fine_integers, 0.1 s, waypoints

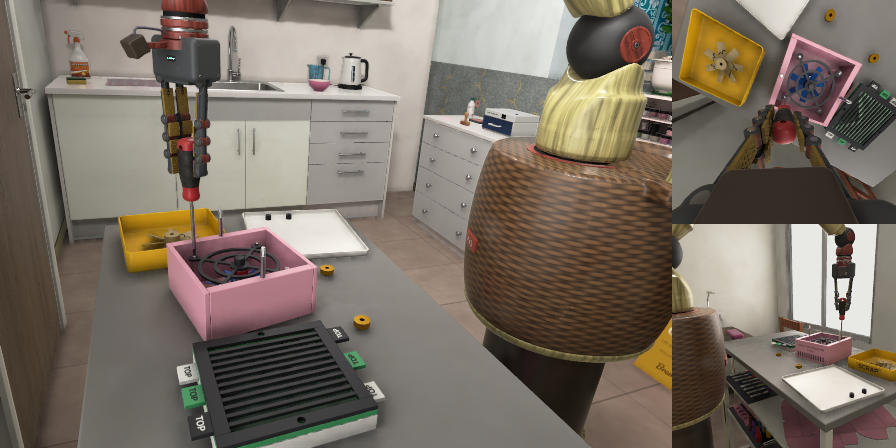R 707 128 234, 0 1 -100, -83 56 0, 29. Camera 510 848 434, -4 -93 -37, -100 2 7
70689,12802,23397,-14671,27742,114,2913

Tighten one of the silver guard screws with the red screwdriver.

70891,12797,23397,-19383,24701,119,2050
